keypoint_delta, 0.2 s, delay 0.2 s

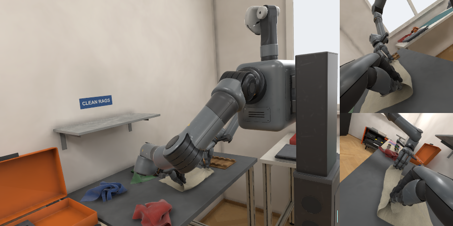R 162 452 1182, -10 94 -32, -75 -28 -60, 0, tips 15 43 124, 24 49 124, 6 55 126, -13 48 121. L 17 461 1020, 39 89 23, -65 44 -63, 0, tips 16 -41 124, 24 -55 126, 6 -51 126, -13 -48 121. Base. Camera 502, -1 13 99, 100 8 0

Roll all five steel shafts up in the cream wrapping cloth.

R483506517522492479521493480t506534482i498482491m500486494r500501500 L483500518519495481517496483t505467484i498522491m500512493r499499500 B500500500
